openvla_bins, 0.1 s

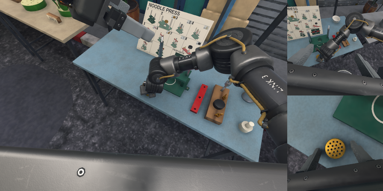R 32 -22 777, -7 13 99, 98 -15 9, 79. L -20 -161 282, 69 5 72, 45 75 -48, 110. Base. Camera 668, 0 -52 -85

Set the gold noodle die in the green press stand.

128 128 128 128 127 129 92 128 128 128 128 128 128 255 128 128 128
